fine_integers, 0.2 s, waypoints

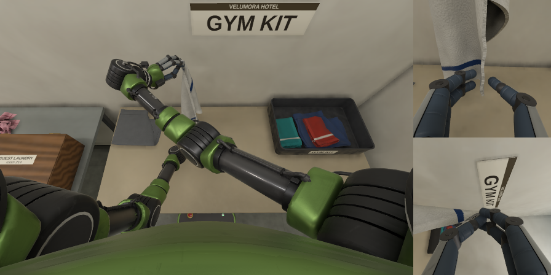R 661 106 534, 65 -76 -3, 2 -3 100, 0, tips 0 -1 143, 12 4 146, -12 -4 144. L 602 54 141, 95 -10 -31, -10 -99 0, 21, tips 0 19 146, 12 -18 147, -12 -18 147. Base. Head 0 64. Camera 96 2 1028, 44 0 -90, 0 -100 0
66102,10591,53423,15320,5625,5418,0,0,-55,14293,1152,378,14604,-1151,-372,14401,60166,5361,14143,24875,-1295,18116,2054,0,1936,14557,1151,-1830,14676,-1152,-1827,14666,0,0,0,-13,11165

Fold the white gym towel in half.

66115,10582,53434,15319,5621,5417,0,0,2576,12443,1151,-2034,13166,-1152,-2211,13204,60172,5358,14146,24874,-1295,18117,1170,0,1436,14557,1151,-1330,14676,-1151,-1327,14666,-1,-20,-3,-20,11165
